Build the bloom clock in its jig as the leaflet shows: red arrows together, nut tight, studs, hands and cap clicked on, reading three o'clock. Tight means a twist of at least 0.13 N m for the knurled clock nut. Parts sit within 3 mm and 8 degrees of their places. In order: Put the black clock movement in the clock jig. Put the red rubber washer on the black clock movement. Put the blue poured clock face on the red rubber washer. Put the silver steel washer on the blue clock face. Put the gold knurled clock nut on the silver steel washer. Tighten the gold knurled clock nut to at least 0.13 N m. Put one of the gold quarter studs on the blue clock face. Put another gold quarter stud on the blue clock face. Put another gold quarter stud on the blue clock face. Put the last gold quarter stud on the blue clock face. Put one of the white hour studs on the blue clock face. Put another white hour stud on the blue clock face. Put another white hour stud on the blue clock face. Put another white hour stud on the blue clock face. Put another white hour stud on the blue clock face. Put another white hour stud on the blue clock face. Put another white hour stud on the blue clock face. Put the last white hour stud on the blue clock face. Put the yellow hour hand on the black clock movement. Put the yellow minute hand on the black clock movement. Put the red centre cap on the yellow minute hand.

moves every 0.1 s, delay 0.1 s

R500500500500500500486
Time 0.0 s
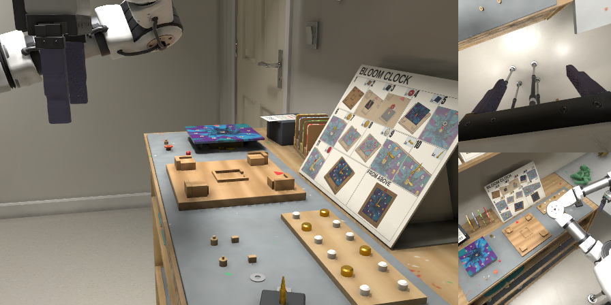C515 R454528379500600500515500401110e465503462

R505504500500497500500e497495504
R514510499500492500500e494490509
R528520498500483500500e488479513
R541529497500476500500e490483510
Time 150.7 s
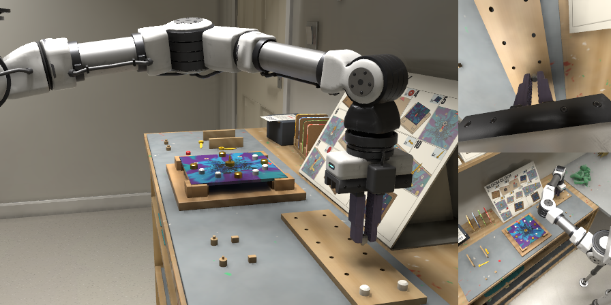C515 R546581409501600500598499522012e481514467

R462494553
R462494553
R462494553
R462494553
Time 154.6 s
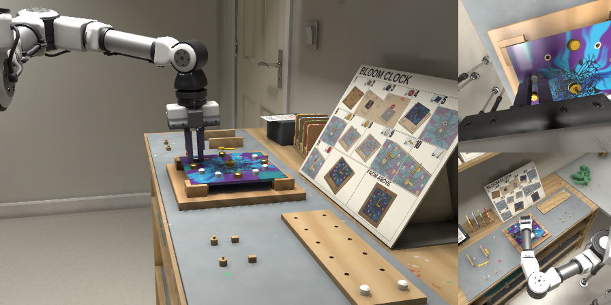C515 R480580503504600502597495522019e391508524

hold
R500496500
R500490499500500500508
R505485491
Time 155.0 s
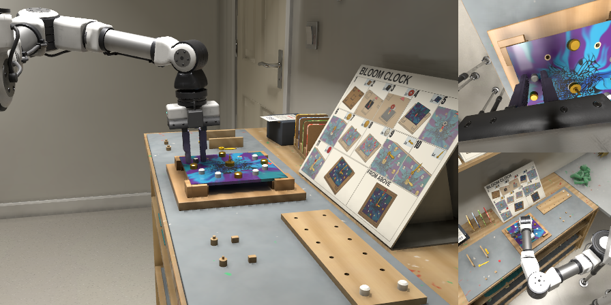C515 R480579502504600502597495522023e391508524

R511485480500500501500
R519491464499500502500
R526498450499500502500
R530502442499500502500
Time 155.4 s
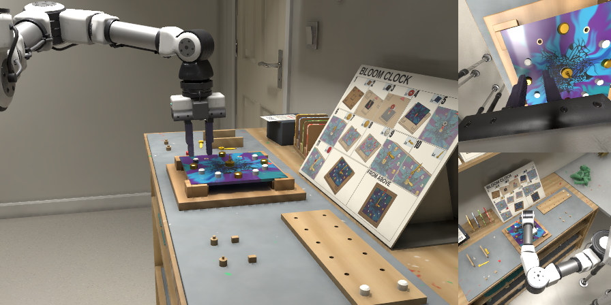C515 R484574494503600501598497522031e398504524

R531503440499500502500
R531504440
R531505441
R532505441499500500500
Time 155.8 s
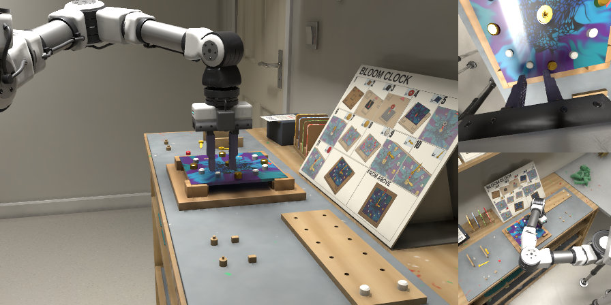C515 R497575470500600501598500522031e423503519

R532505441
R531505441
R531505441
R531505440
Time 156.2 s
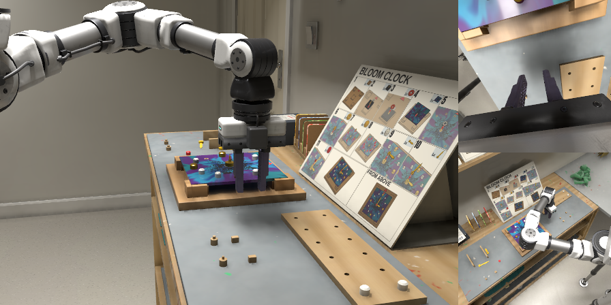C515 R510577445499600500598501522031e447505508

R531505440
R531506441
R532506441
R532505441
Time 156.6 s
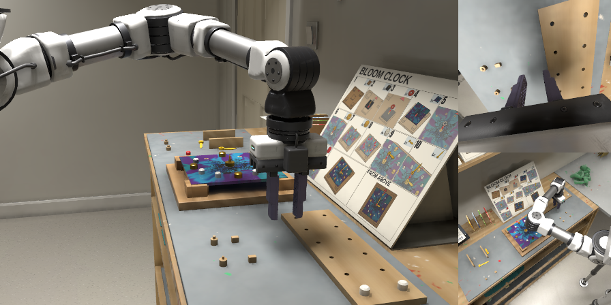C515 R523580420499600500598501522031e467508490

R531505441
R529505445
R527504450
R522503461
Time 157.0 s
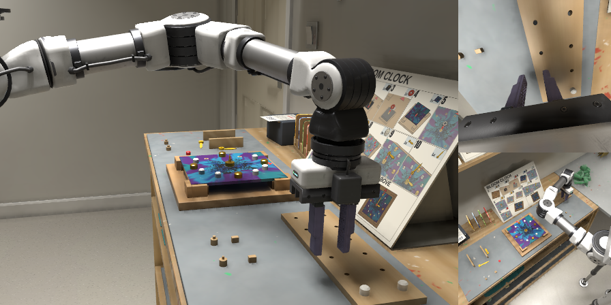C515 R535582396499600500598501522031e481512467

R516503472
R509502486
R504500495
hold
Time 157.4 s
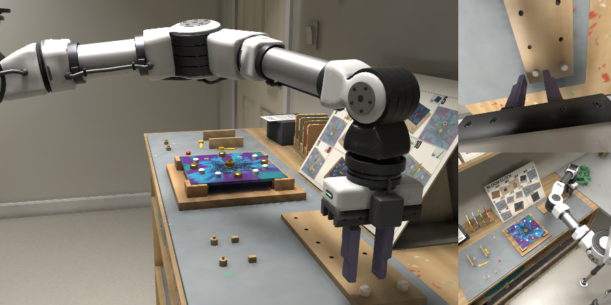C515 R542583383499600500598501522031e485514452

hold
R500506501500500500493
R501511501
R501513501
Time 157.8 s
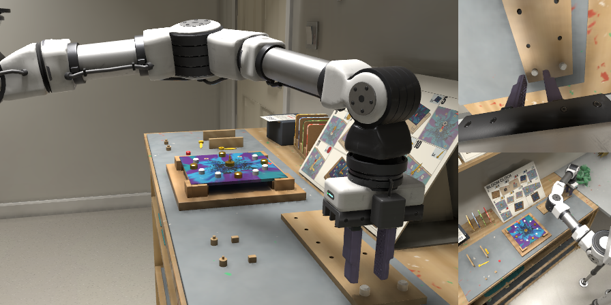C515 R542584383500600500598500522031e485515452

R500511500
R500507500
R500503500500500499476
hold
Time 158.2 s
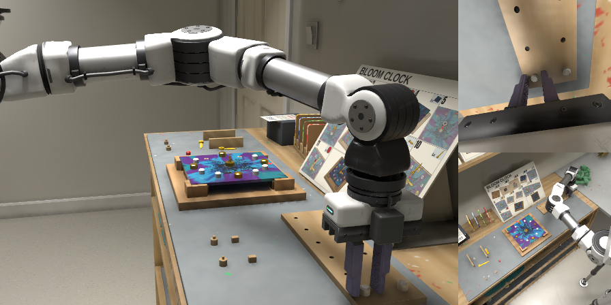C515 R543588383500600500598500522024e486517452

hold
hold
R500499500
R500494500
R499488502
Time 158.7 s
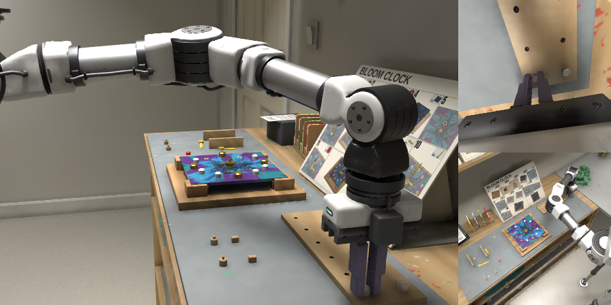C515 R543588383500600500598500522012e486517452

R496483512
R493482526
R488486544
R484491557
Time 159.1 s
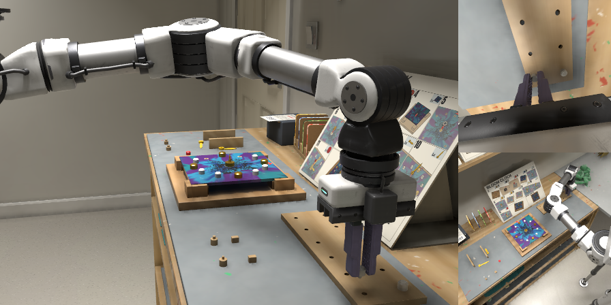C515 R541582388501600500598499522012e484513458

R482494564
R481494566
R481494567
R480495567
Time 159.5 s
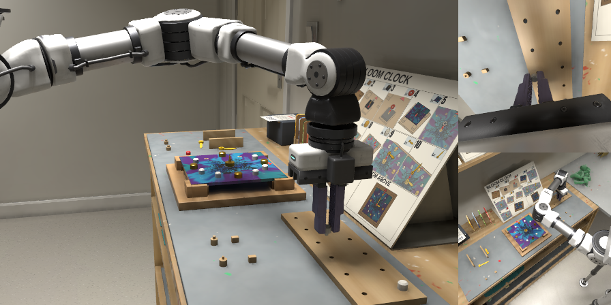C515 R534579414501600500598499522012e474509480

R481494567
R481494566
R481494566
R481494566
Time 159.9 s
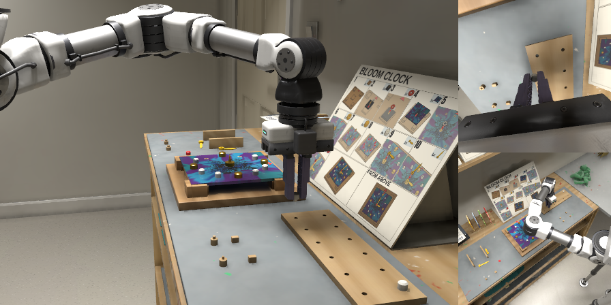C515 R526576441501600500598499522012e458506500

R481494567
R481494567
R481496566
R481498566
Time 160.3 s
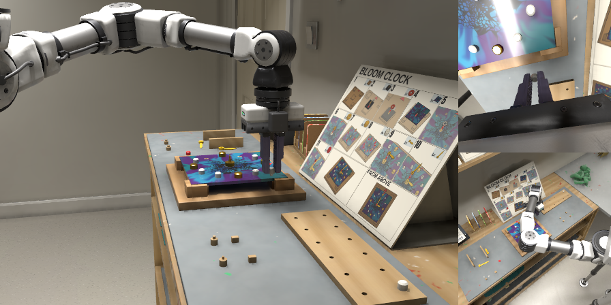C515 R518574469501600500598499522012e439505513

R481499566
R481500566
R482502563
R484505558
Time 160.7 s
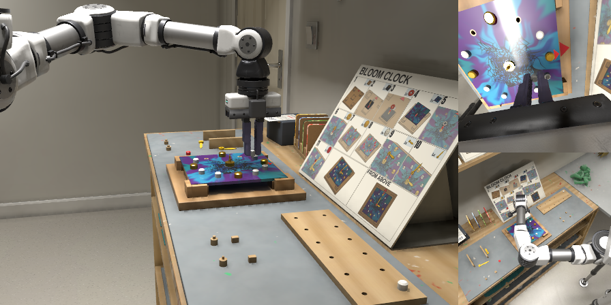C515 R510573497501600500598499522012e423506520

R489509541
R493511524
R498508510
hold
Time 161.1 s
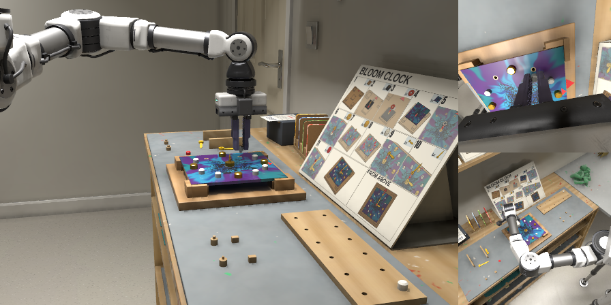C515 R505576515501600500598500522012e416509523

hold
hold
hold
R499501500
R499503500
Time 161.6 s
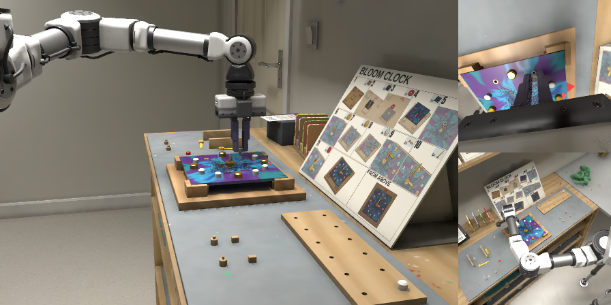C515 R505577516501600500598499522012e416509523

R499505500
R500506500
R500506500
R500506500
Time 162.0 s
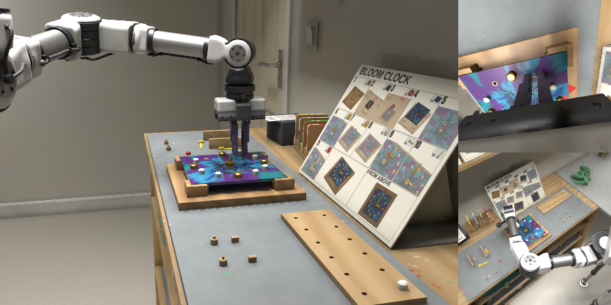C515 R505579516501600500598499522012e415510523

R500506500
R500506500
hold
R500501500
hold
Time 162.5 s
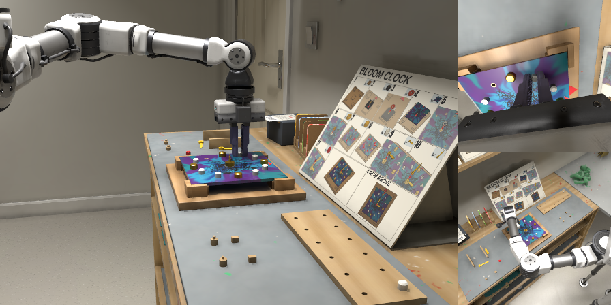C515 R505580516501600500598499522012e415511523

hold
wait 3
R500501500500500500515
R500501500500500501511
hold
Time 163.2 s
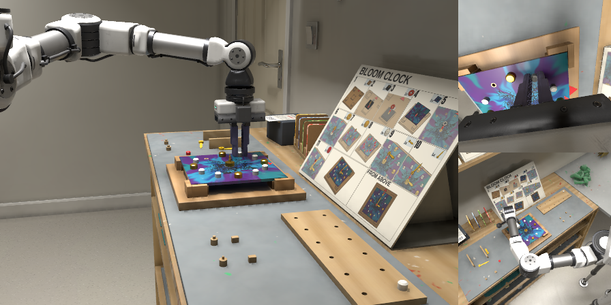C515 R505580516501600500598499522012e415511523

hold
R500497500
R500492500
R502487496500500500508
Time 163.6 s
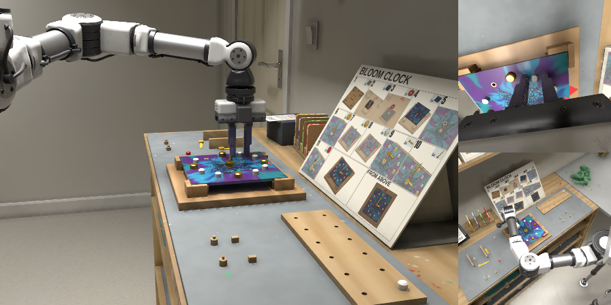C515 R505580515500600500598500522023e416511523

R506485484
R512487468
R519494452
R524500442
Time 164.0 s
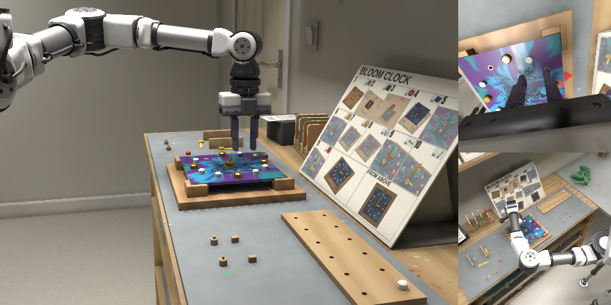C515 R508574507500600500598500522031e419508522

R525503436
R525503436
R525503435
R526504436
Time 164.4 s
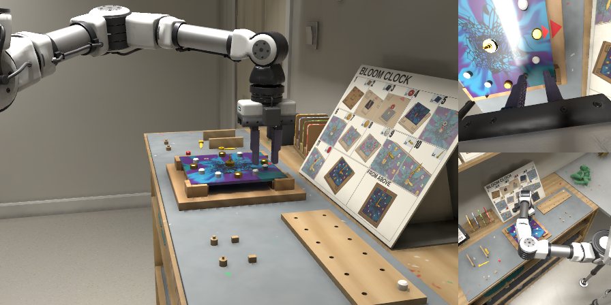C515 R519575480500600500598500522031e434507516

R526505436
R525506436
R525506436
R525505436
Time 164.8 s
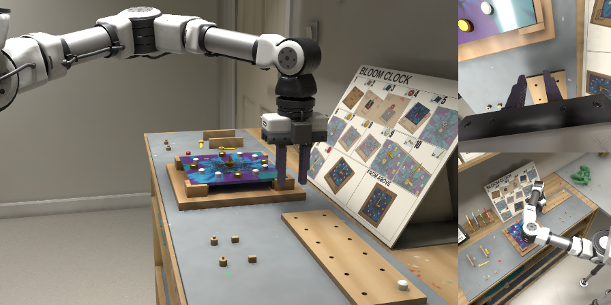C515 R529577453499600500598501522031e453508505

R525505436
R525506436
R526506436
R526505436
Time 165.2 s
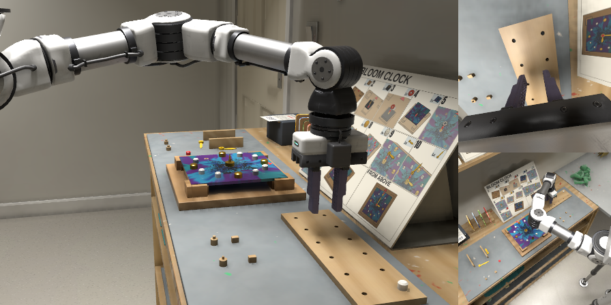C515 R540580427499600500598501522031e470510487

R525505436
R524505437
R523505441
R520504450
